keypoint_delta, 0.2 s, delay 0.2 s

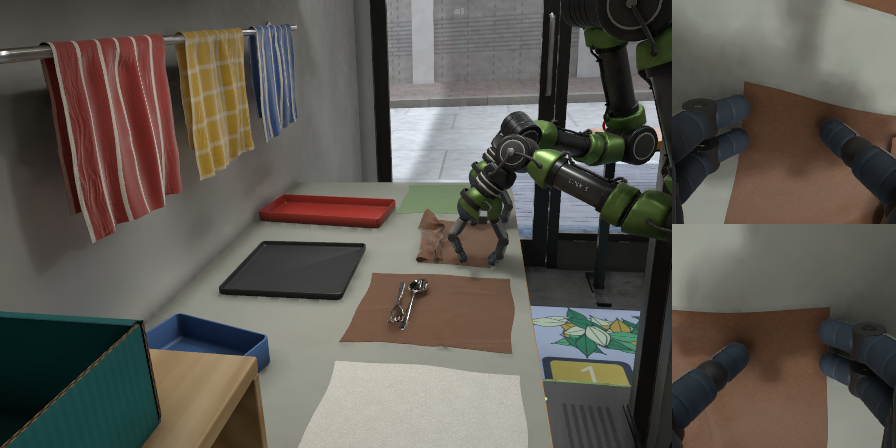R 345 498 1384, -1 100 1, 97 2 -24, 43, tips 0 -31 145, 12 29 146, -12 30 146. L 273 498 1161, -1 100 1, -97 -2 23, 43, tips 0 31 145, 12 -29 146, -12 -29 146. Base. Camera 515, -2 33 94, 100 6 0

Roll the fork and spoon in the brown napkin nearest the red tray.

R497502501509500498490500502t500505500i500496501m500495500 L497503500509499498491499502t500495500i500504501m500504501 B500500500
